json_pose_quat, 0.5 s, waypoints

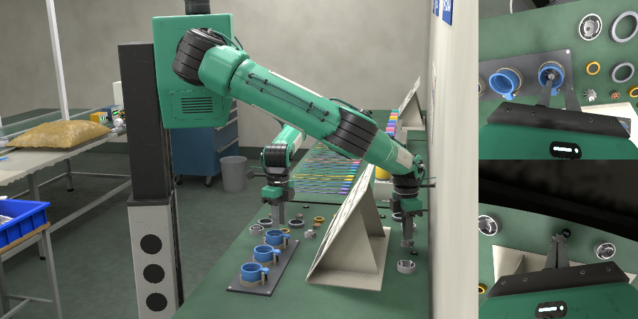R 630 -110 54, 7 1 -100, 10 -100 0, 2. L 263 -40 78, -1 -1 -100, 59 81 -1, 26. Base. Camera 195 -1530 684, -3 96 -26, 100 2 -5
{"right": {"position": [0.630, -0.110, 0.054], "rotation": [0.003, -0.998, -0.049, -0.033], "gripper": 0.002}, "left": {"position": [0.263, -0.040, 0.078], "rotation": [0.001, -0.311, -0.950, 0.007], "gripper": 0.026}, "base": [0.000, 0.000, 0.000]}

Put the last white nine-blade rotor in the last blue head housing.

{"right": {"position": [0.588, -0.251, 0.069], "rotation": [0.002, -0.998, -0.060, 0.009], "gripper": 0.000}, "left": {"position": [0.368, 0.024, 0.070], "rotation": [0.001, -0.301, -0.954, 0.003], "gripper": 0.030}}
